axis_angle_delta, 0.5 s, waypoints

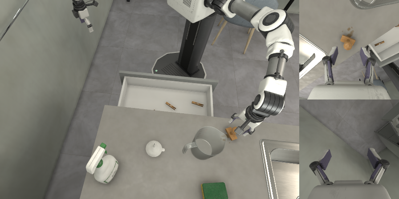R 680 -247 377, 0 0 -100, 0 100 0, 96. L 481 746 403, 2 -1 -100, 3 -100 1, 62. Camera 959 729 1159, -30 -38 -88, -79 62 0

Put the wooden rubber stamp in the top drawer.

right position: 0.0 0.0 0.0; rotation: 0.83 -0.55 -0.08 0.1
left position: -0.9 0.3 -6.2; rotation: 0.98 0.03 0.21 0.8
